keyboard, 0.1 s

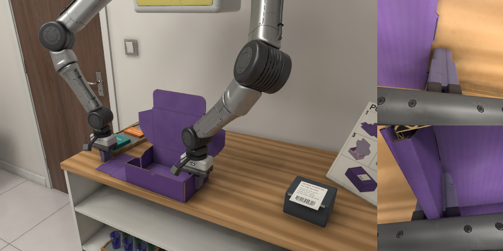R 22 550 822, 0 100 0, -86 0 51, 9. L -340 568 1034, 0 100 0, -86 0 50, 0. Base. Camera 581, 0 38 92, 100 1 0

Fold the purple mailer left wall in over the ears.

R> x9
